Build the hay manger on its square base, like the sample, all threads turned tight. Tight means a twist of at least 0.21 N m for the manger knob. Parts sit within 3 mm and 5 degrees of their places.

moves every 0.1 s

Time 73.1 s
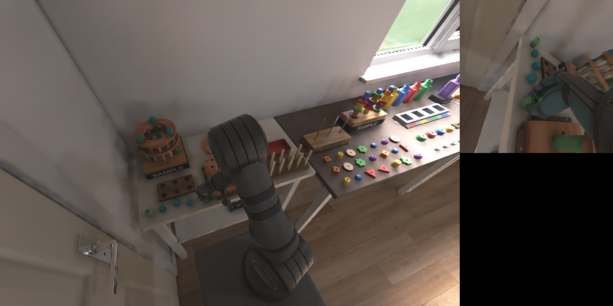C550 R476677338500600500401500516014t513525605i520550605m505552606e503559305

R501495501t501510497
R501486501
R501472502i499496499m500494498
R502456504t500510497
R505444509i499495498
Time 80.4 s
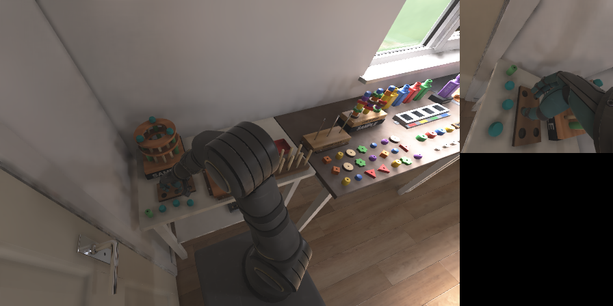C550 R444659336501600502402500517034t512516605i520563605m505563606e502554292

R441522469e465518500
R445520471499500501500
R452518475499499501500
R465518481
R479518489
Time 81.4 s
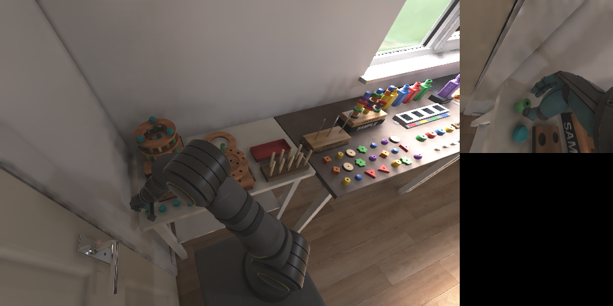C550 R420671323500600500401500516034t512516605i520563605m505563606e487564293

hold
hold
R501499502
hold
hold
R501499501
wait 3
R501506500499501500500t500504499i500499499m500498499
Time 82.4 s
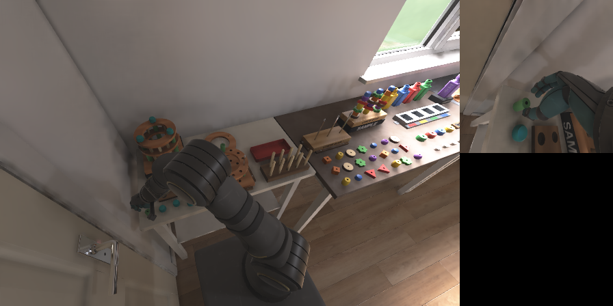C550 R420671323500600500401500517034t512516605i520563605m505563606e487564293

R501513500t501508499i500497500m500496499
R501519500t500503500i500499500m500499500
R500519500t500505499i500498500m500498500
R500514500t500497500i500499500m500500501
hold
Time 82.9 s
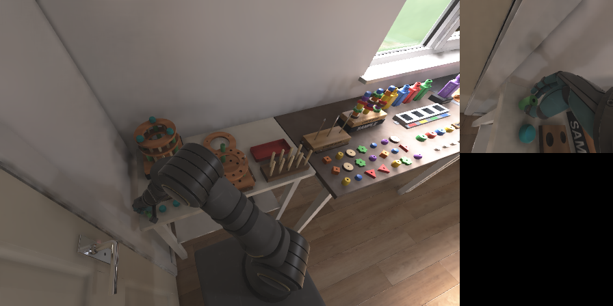C550 R420677323500600500402500517025t513522604i520560605m505560605e484567294

hold
Rt500502500i500498500m500496499
Rt500504500i500495500m500494499
hold
Rt500503500i500495500m500495500
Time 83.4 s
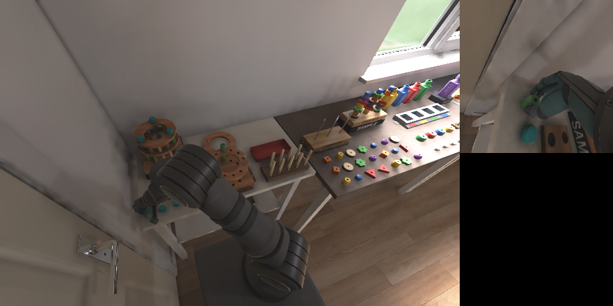C550 R420678323500600500402500517021t513522604i520556605m505555605e483568294

Rt500503500i500495500m500496500
Rt500503500i500495500m500495500
Rt500499500i500495500m500501500
Rt500503499i500499499m500499499
Rt500508498i499498499m500497499
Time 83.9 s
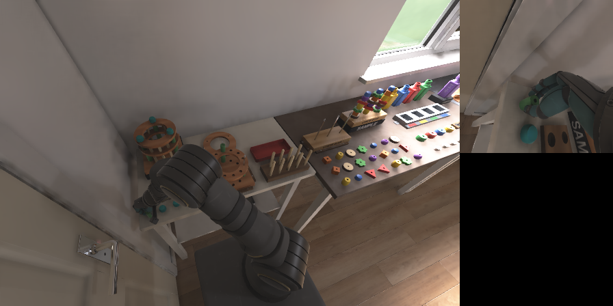C550 R420678323500600500402500517017t513522604i520551606m505553605e483568294

Rt501509498m500496499
Rm500497499
Ri499496499m500496499
hold
hold
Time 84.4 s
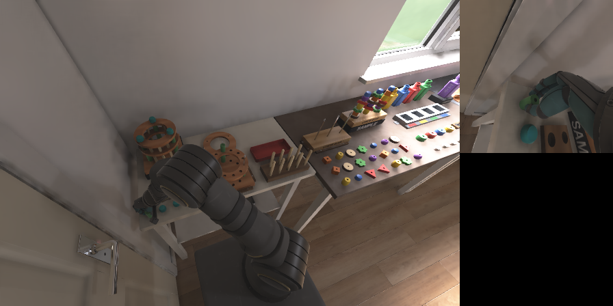C550 R420678323500600500402500517015t513524604i520552605m506552605e483568294

R502491501t500508498
R506482502m499496498
R520474505
R537471508
R552472510t501509498
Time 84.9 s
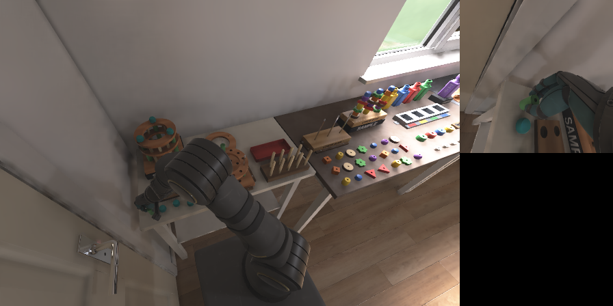C550 R425671324500600500402500517015t513524604i520552605m505551605e489562293

R561474511i500495499
R566476512t500510497i500495498m500496498
R567477513
R567477514m500495498
R567477516
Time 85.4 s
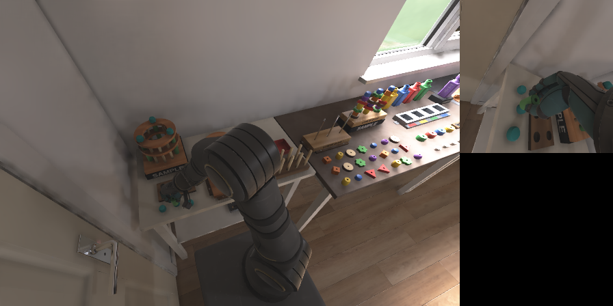C550 R450661329500600500402500517014t513525604i520552605m505551605e506552290

R566476518
R565476521
R564476525
R562476529
R560475533
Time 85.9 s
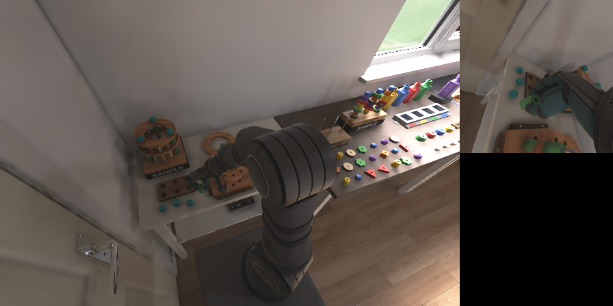C550 R473652337499600500402499517014t513525604i520551605m505551605e519548286

R558475536
R556474540
R554475542
R552475544
R550475544
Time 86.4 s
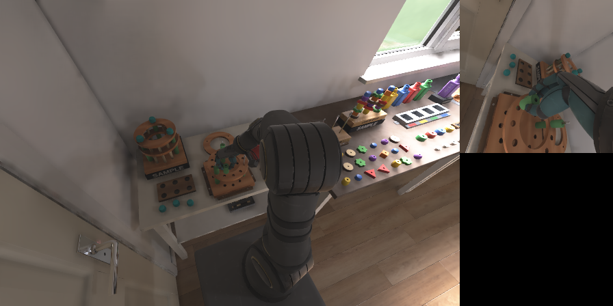C550 R498641354500600500402500517014t513525604i520551605m505551605e521548289

R547476542
R542480538e494511529
R532490528
R521500519
R511505509
